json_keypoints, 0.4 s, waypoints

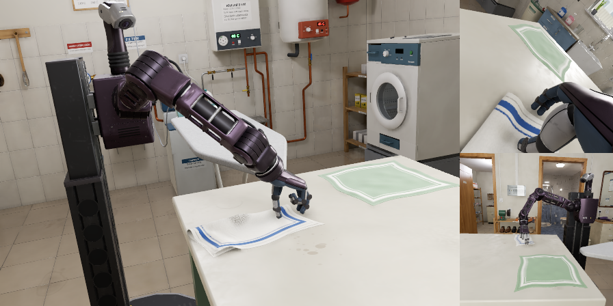R 373 -553 17, -1 0 -100, 99 14 -1, 44, tips 13 11 105, 20 68 105, 5 68 106, -8 34 55, -18 33 50. Camera 39 -1390 425, 23 93 -27, 96 -26 -9
{"arm": {"points": [373.9, -552.7, 137.2, 341.3, -557.0, 17.4, 404.8, -548.1, 16.9], "thumb": [12.6, 11.1, 104.8], "index": [20.1, 68.0, 105.2], "middle": [5.2, 67.6, 105.6], "ring": [-8.0, 33.6, 55.3], "little": [-17.8, 33.0, 49.8]}}

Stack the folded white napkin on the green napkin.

{"arm": {"points": [374.2, -553.1, 131.5, 341.9, -557.4, 11.8, 405.0, -548.6, 11.3], "thumb": [12.5, 11.5, 104.0], "index": [20.1, 68.1, 105.1], "middle": [5.1, 67.8, 105.6], "ring": [-8.0, 33.5, 55.2], "little": [-17.4, 33.1, 49.2]}}
